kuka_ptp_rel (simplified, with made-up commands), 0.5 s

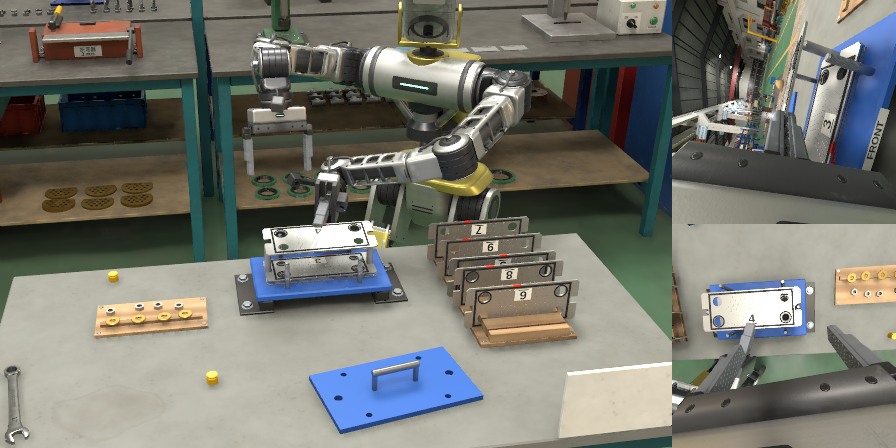R joints 107 13 -91 50 101 -87 -10, 608 -74 265, 22 17 -96, 74 -67 5, 110. L joints 79 0 -106 85 3 -103 22, 568 -6 131, 94 32 -14, -12 -9 -99, 3. Torso joints 404. Base. Camera 2046 847 1002, -78 -43 -45, -48 88 1

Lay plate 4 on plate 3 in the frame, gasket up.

L: PTP_REL {A1 -5.06, A2 -1.47, A3 -2.61, A4 -5.29, A5 -3.34, A6 2.43, A7 3.15}
L: GRIP(0.0)
